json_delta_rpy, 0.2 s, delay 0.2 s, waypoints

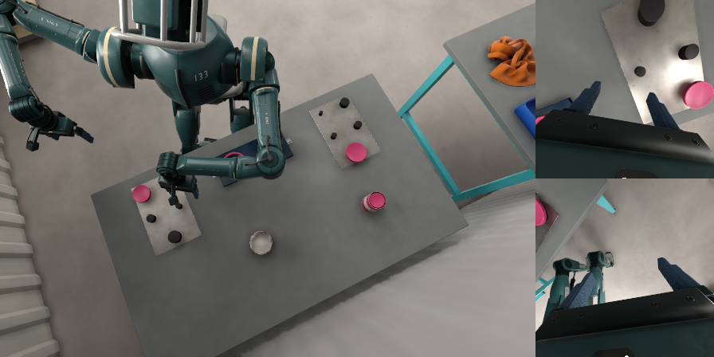R 281 -399 168, 0 0 -100, 0 -100 0, 110. L 426 -15 81, 21 -1 -98, -7 -100 -1, 81. Base. Camera 627 298 1146, -25 -2 -97, -8 100 0

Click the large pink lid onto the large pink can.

{"right": {"position": {"x": 0.0, "y": -0.3, "z": -0.2}, "rotation": {"roll": 0.1, "pitch": 0.0, "yaw": 0.0}}, "left": {"position": {"x": 3.3, "y": -100.1, "z": -8.0}, "rotation": {"roll": -0.4, "pitch": 0.0, "yaw": -11.7}}}
